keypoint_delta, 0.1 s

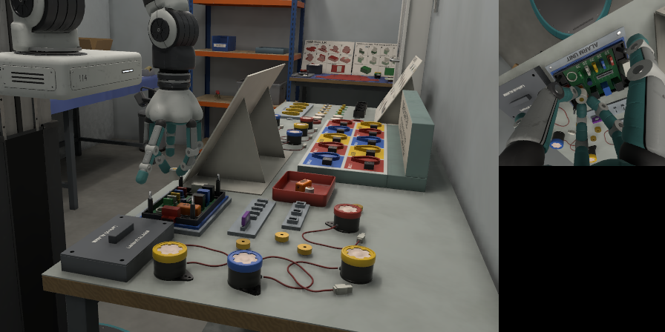R -133 264 899, 0 100 -1, 100 0 -8, 16, tips 0 -16 146, 98 -32 141, 9 13 147, -10 13 146, -103 -34 137. Base. Camera 1168, 1 28 96, 100 -4 0

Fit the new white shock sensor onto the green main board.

R497499498515501498486501501t500504498i500500500m498496497r502497498l500500500 B483480500
